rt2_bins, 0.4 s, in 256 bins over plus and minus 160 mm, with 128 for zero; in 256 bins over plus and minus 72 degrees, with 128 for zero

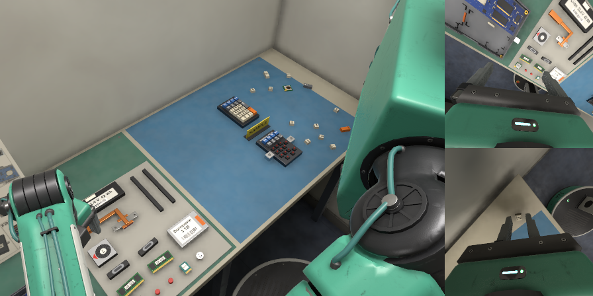R 34 -667 49, -8 -4 -100, -55 83 0, 30. L 560 309 257, 0 0 -100, 0 -100 0, 110. Base. Camera 214 486 943, 21 -62 -76, -92 -39 6

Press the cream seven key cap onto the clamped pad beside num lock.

0 128 128 113 128 128 130 185 128 128 128 128 128 128 0 128 128 128
